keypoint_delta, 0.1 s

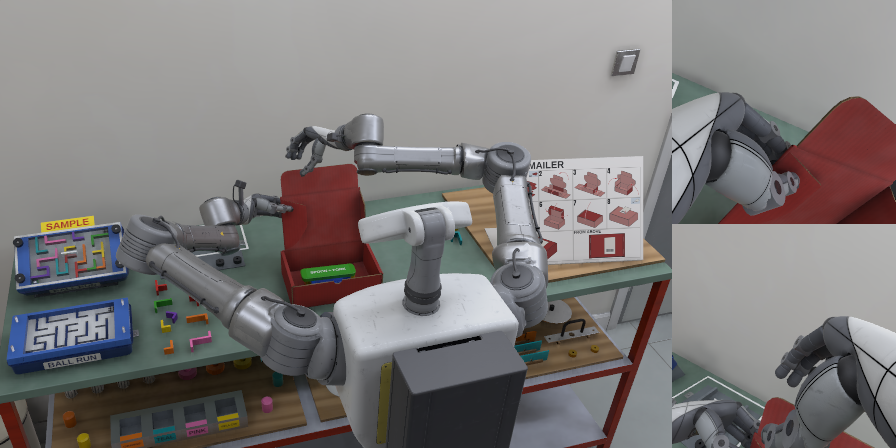R -88 932 1620, -56 83 -4, -46 -27 84, 49, tips 13 18 134, 25 84 136, 7 84 135, -11 84 131. L -118 1079 1624, 94 29 18, 26 -28 -92, 0, tips 18 -44 132, 25 -61 134, 7 -61 134, -11 -61 131. Base. Camera 1274, 1 57 82, 100 -1 0

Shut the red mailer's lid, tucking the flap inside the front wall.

R472504553498495484492496492t500499500i500500500m500500500r500500500 L501508500501500494499503502t502478489i498514494m499505498r500504499 B500500500
